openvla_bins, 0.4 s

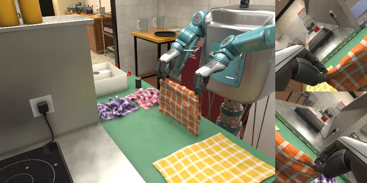R 126 -69 1011, -15 93 34, -83 7 -55, 0, tips 14 44 122, 23 52 124, 4 53 124. L 245 6 848, -15 93 33, 85 -5 53, 0, tips 15 -39 125, 21 -52 126, 3 -46 124. Base. Camera 601, -3 -90 -44

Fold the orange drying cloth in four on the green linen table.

101 128 130 124 93 112 0 128 128 128 128 128 128 128 128 128 120 117 152 127 127 130 0 128 128 128 128 128 128 128 128 128 128 128 128
